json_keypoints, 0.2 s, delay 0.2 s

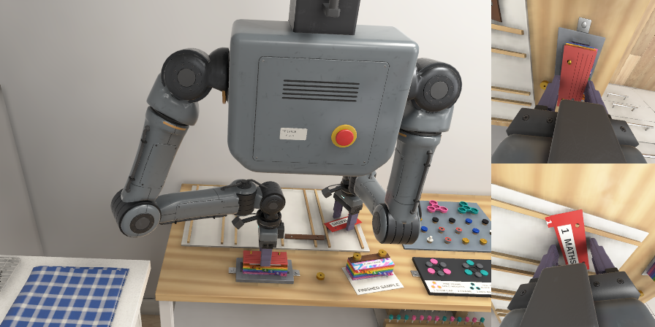R 370 -235 789, 2 1 -100, -89 -45 -2, 62. L 138 49 828, 2 0 -100, -100 -1 -2, 49. Base. Camera -809 143 1692, 86 -2 -51, 0 -100 5
{"right": {"points": [367.8, -235.5, 908.9, 406.4, -216.1, 789.6, 333.1, -253.3, 788.2]}, "left": {"points": [136.4, 48.5, 948.2, 103.7, 48.5, 827.7, 172.9, 48.9, 828.8]}, "base": [0.0, 0.0, 0.000]}

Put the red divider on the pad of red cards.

{"right": {"points": [367.5, -235.5, 907.9, 406.2, -216.2, 788.7, 332.9, -253.4, 787.2]}, "left": {"points": [136.3, 48.3, 939.7, 106.1, 48.1, 819.2, 170.4, 48.5, 820.3]}}
